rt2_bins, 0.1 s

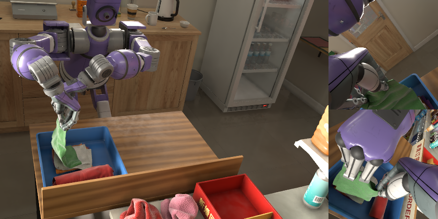R 630 -243 212, 9 -22 -97, 1 98 -22, 0, tips 14 44 124, 23 54 127, 4 45 124, -12 47 121. L 543 -240 216, 11 -22 -97, 1 98 -22, 0, tips 12 -37 126, 17 -50 125, 4 -51 127, -13 -47 121. Base. Camera 1634 -404 927, -75 41 -52, 39 91 16

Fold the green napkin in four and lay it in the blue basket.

0 128 132 135 129 128 128 255 128 128 128 128 128 128 128 128 128 128 128 128 128 132 135 130 129 128 255 128 128 128 128 128 128 128 128 128 128 128 128 128 128 128
